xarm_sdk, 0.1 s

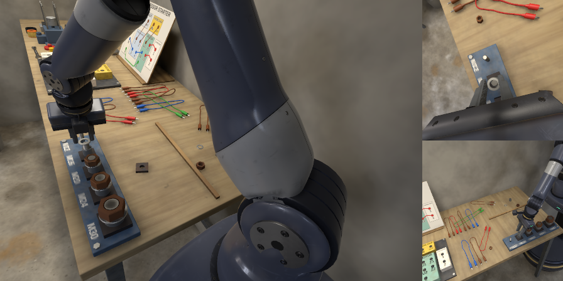R 573 115 80, 34 -6 -94, -19 -98 -1, 27. Base. Camera 14 225 483, 55 -59 -59, -65 -75 15
arm.set_servo_cartesian([573.0, 115.3, 80.1, -179.7, -20.0, -11.3])
arm.set_gripper_position(205)
base.move(0.0, 0.0, 0.0)

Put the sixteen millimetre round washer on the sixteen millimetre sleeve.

arm.set_servo_cartesian([573.3, 115.1, 78.4, -179.7, -20.0, -11.3])
arm.set_gripper_position(0)
